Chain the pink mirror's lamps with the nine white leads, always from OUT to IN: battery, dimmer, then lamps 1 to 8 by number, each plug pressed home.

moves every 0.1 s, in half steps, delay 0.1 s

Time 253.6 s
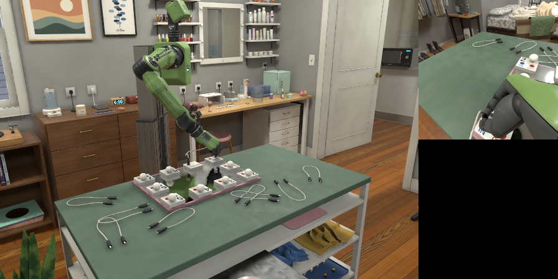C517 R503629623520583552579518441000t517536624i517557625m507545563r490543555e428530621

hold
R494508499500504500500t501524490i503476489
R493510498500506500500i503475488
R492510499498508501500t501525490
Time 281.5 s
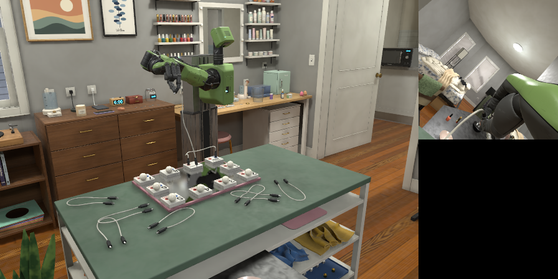C517 R467542555526576441551437441000t513536624i516558625m507545566r490542558e454533665

hold
hold
hold
hold
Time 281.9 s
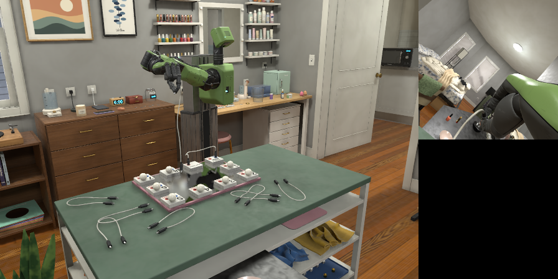C517 R467542555526576441551437441000t513536624i516558625m507545566r490542558e454533665

hold
hold
Rt501505499i500495498
hold
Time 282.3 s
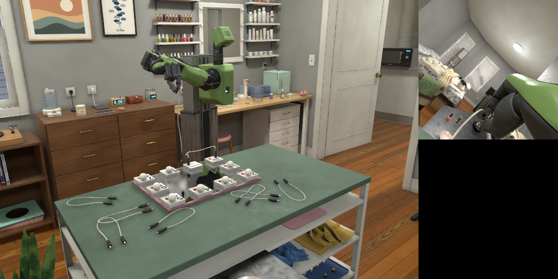C517 R467542555526576441551437441000t514536624i516558625m507545566r490542558e454533665

hold
hold
hold
hold
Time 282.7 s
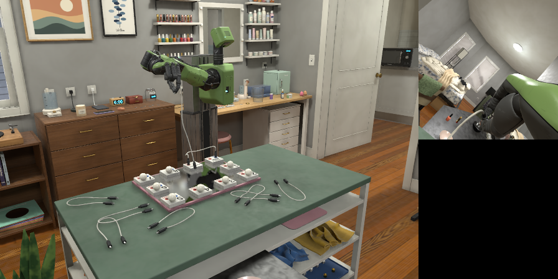C517 R467542555526576441551437441001t513535624i516558625m507545566r490542558e454533665

hold
hold
hold
hold
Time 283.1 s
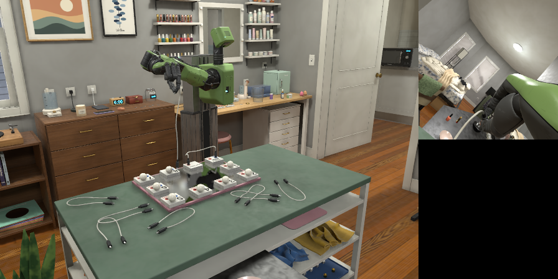C517 R467542555526576441551437441001t513535624i516558625m507545566r490542558e454533665

hold
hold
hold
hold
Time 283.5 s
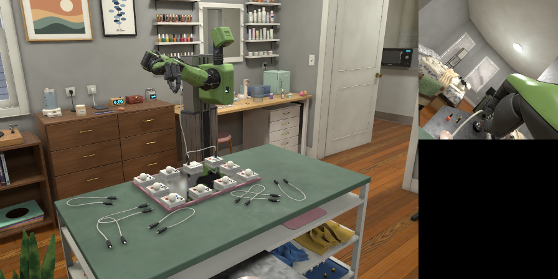C517 R467542555526576441551437441001t513535624i516558625m507545566r490542558e454533665

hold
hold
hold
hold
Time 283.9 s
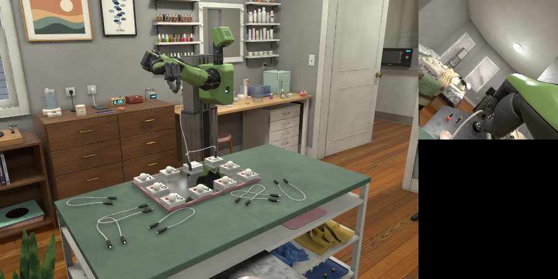C517 R467542555525576441551437441001t513535624i516558625m507545566r490542558e454533665

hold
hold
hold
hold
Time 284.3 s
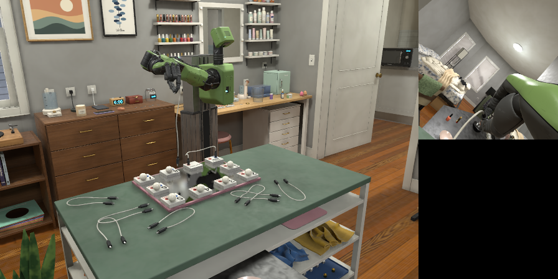C517 R467542555526576441551437441001t513535624i516558625m507545566r490542558e454533665

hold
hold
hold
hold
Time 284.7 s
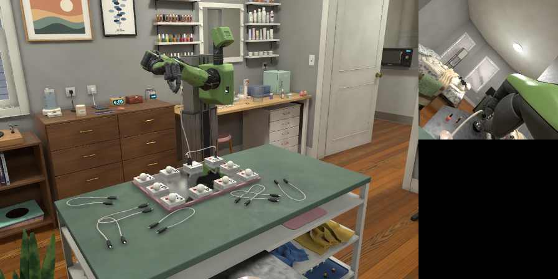C517 R467542555526576441551437441001t513535624i516558625m507545566r490542558e454533665

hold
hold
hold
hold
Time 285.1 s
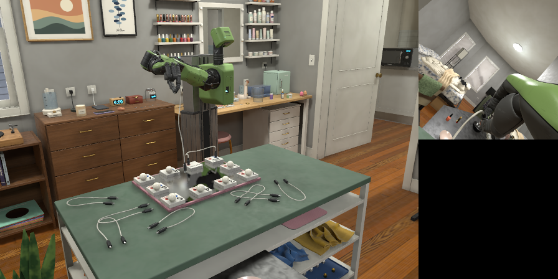C517 R467542555526576441551437441001t513535624i516558625m507545566r490542558e454533665

Rt500506499
hold
hold
hold
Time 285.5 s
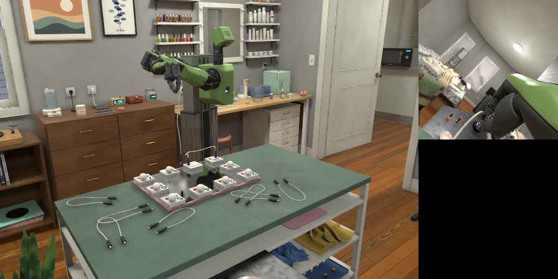C517 R467542555526576441551437441001t513535625i516558625m507545566r490542558e454533665

hold
hold
hold
hold
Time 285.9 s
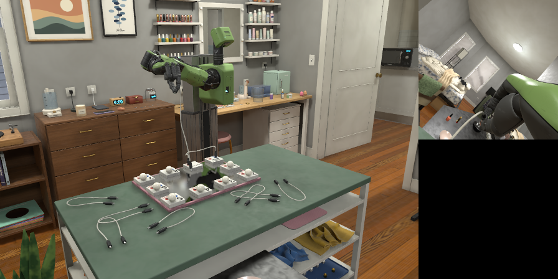C517 R467542555526576441551437441001t512536625i516558625m507545566r490542558e454533665

hold
hold
hold
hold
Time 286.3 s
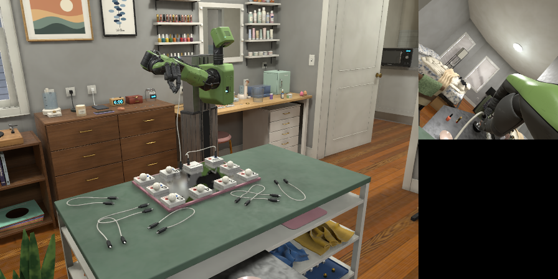C517 R467542555526576441551437441001t512536625i516558625m507545566r490542558e454533665

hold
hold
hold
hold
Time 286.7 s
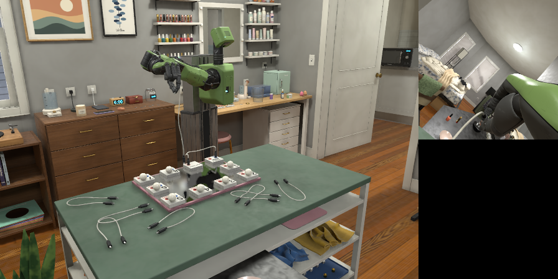C517 R467542555526576441551437441001t512536625i516558625m507545566r490542558e454533665

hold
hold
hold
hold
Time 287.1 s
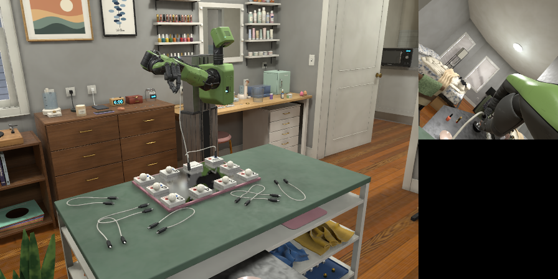C517 R467542555526576441551437441001t512536625i516558625m507545566r490542558e454533665

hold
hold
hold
R499508498501502502500
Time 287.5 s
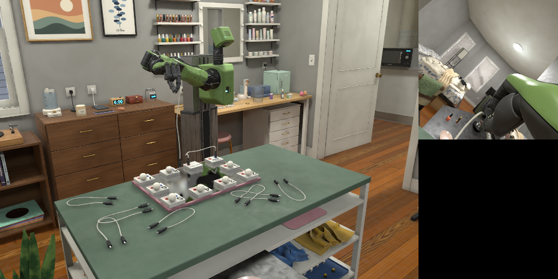C517 R467542555526576441551437441001t512536625i516558625m507545566r490542558e454533665

R495518497503502503500
R492532491504504507500
R490540485502508512500
R490540482500510513500
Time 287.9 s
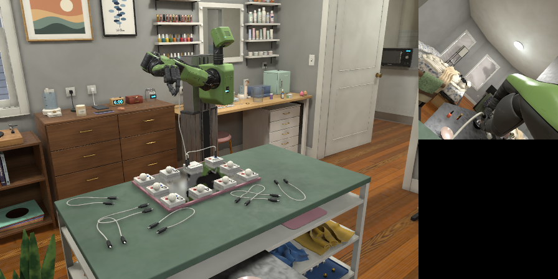C517 R466546554523578441551439439001t512536625i516558625m507545566r490542558e454534665

R493532482497510513500t502506498i501496499
R495520488499506508500
R497510497
R500504500
